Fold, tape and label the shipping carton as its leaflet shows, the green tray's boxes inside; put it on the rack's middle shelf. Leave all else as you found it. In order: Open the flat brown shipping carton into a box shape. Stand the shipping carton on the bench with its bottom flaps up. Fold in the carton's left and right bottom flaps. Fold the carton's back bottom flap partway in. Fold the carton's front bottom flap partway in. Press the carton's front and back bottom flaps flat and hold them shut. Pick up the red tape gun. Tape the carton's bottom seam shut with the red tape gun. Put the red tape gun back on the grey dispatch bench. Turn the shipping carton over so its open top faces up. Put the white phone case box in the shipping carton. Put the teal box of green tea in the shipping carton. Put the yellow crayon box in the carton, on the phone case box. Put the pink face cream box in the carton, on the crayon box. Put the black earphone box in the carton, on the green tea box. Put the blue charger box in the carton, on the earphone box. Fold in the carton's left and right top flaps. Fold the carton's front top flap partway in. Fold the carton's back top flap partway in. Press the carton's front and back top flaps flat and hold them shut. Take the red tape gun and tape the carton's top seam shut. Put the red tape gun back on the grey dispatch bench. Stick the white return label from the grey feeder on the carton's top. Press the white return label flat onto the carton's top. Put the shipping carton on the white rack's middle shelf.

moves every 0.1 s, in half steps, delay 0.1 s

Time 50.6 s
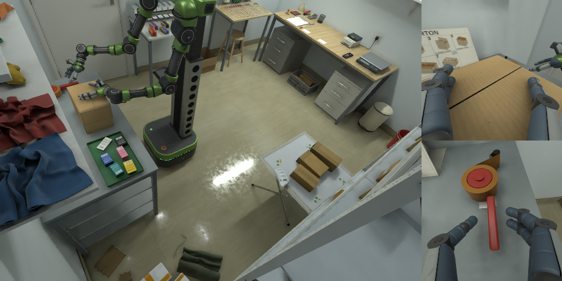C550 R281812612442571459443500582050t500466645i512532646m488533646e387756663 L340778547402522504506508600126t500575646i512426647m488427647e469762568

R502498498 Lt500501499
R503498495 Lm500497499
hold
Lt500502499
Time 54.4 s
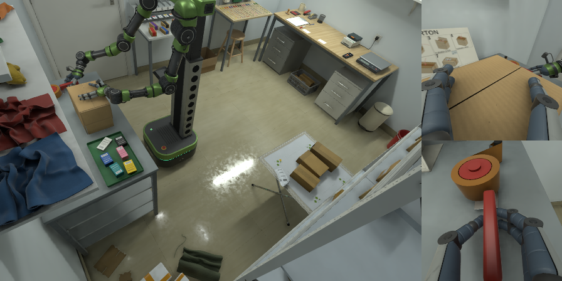C550 R276823608438564455441500581017t500482645i512515646m488516646e377751661 L340778547403522504506508600126t500575646i512426647m488426647e469762568

R512418506469500544500 Lt500502498
R512420508467500544500 Lm500496498
R514424509467500544500i500490496
R514428509467500544500 Lt500502499
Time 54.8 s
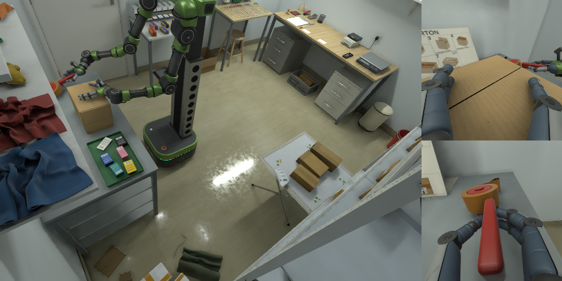C550 R277810609426540447441500581017t500482645i512515646m488516646e388756664 L340778547402522504506508600126t500575645i512426647m488426646e469762568

R516430509467500544500
R517434511467500544500
R519438512467500544500 Lt500502500
R519442512467500544500
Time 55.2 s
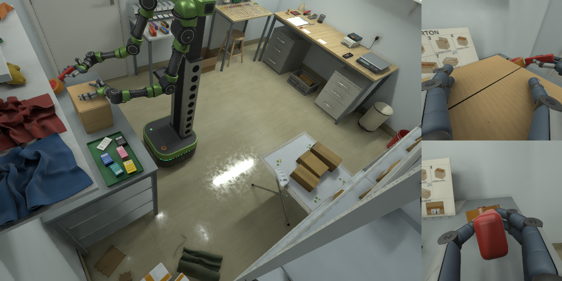C550 R279799610420513442441500581017t500482645i512515646m488517646e393759666 L340778547402522504506508600126t500575645i512426647m488426646e469762568

R519444512467500544500
R520448514467500544500
R522452516467500544500
R522458516468500542500 Lm500497499
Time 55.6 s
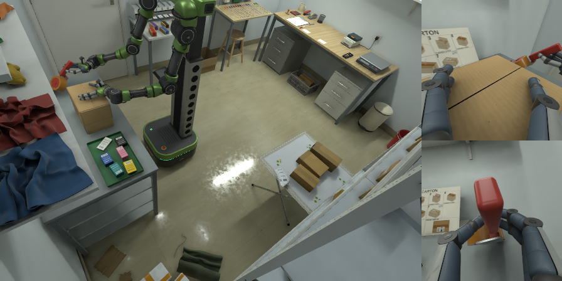C550 R282790612420484442441500581017t500482645i512515646m488517646e393758666 L340778547402522504506508600126t500575646i512426647m488425646e469762568

R517468513476500530500
hold
hold
Lt500501499
